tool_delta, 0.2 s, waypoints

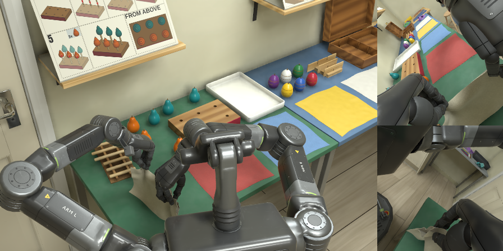R -49 972 868, 1 100 0, -82 1 -57, 0, tips 16 39 123, 21 54 127, 5 55 125, -13 48 122, -28 49 109. L -143 963 1002, 0 100 0, -82 0 -57, 0, tips 16 -46 121, 22 -51 126, 5 -40 121, -12 -47 122, -28 -87 110. Base. Camera 1083, 0 62 78, 100 0 0

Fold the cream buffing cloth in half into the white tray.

R513500477499500500499t505535481i497475488m500489495r500499500l500500500 L513499473500499500500t504474484i496524488m501504498r500500500l500499500 B499500500
